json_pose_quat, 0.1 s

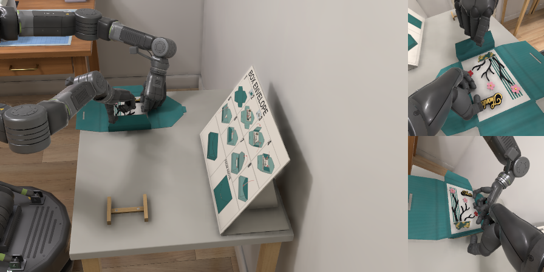R 511 0 57, 14 -1 -99, 51 86 6, 18, tips 16 22 106, 18 65 108, 6 43 74, -10 40 66, -21 39 60. L 566 130 3, -40 15 -91, -13 97 22, 7, tips 17 -31 106, 18 -63 108, 6 -43 74, -10 -40 66, -22 -40 60. Base. Camera 704 -1261 1042, 5 76 -64, 100 -3 4
{"right": {"position": [0.511, 0.000, 0.057], "rotation": [0.071, 0.266, 0.961, 0.014], "gripper": 0.018, "thumb": [0.016, 0.022, 0.106], "index": [0.018, 0.065, 0.108], "middle": [0.006, 0.043, 0.074], "ring": [-0.010, 0.040, 0.066], "little": [-0.021, 0.039, 0.060]}, "left": {"position": [0.566, 0.130, 0.003], "rotation": [0.196, 0.084, -0.973, -0.094], "gripper": 0.007, "thumb": [0.017, -0.031, 0.106], "index": [0.018, -0.063, 0.108], "middle": [0.006, -0.043, 0.074], "ring": [-0.010, -0.040, 0.066], "little": [-0.022, -0.040, 0.060]}, "base": [0.000, 0.000, 0.000]}

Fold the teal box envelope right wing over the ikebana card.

{"right": {"position": [0.509, -0.003, 0.054], "rotation": [0.052, 0.266, 0.963, 0.008], "gripper": 0.015, "index": [0.018, 0.060, 0.108]}, "left": {"position": [0.565, 0.131, -0.001], "rotation": [0.198, 0.085, -0.972, -0.099], "gripper": 0.008, "thumb": [0.017, -0.032, 0.106], "index": [0.016, -0.066, 0.110], "middle": [0.006, -0.043, 0.075], "ring": [-0.010, -0.041, 0.066], "little": [-0.021, -0.040, 0.060]}}
